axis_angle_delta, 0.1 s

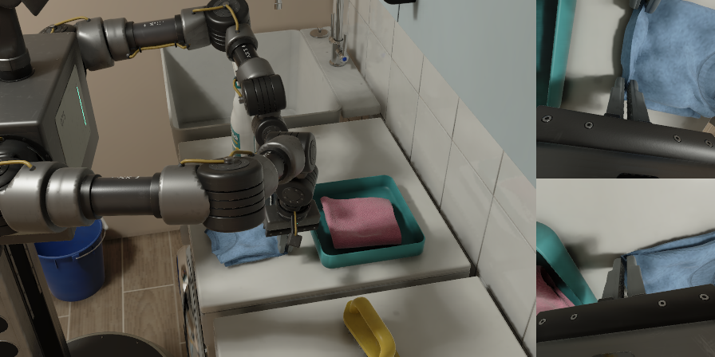R 540 -86 21, -11 19 -98, -98 -20 7, 6. L 516 15 21, -2 -22 -97, -98 -21 7, 6. Base. Camera 463 -1122 995, 3 79 -61, 100 -6 -3

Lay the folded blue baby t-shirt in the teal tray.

right position: -0.3 0.0 -0.2; rotation: -0.67 0.70 0.24 0.2; gripper: 0.7
left position: -0.3 0.0 -0.2; rotation: 0.39 0.82 -0.41 0.2; gripper: 0.7
base: 0.0 0.0 0.0
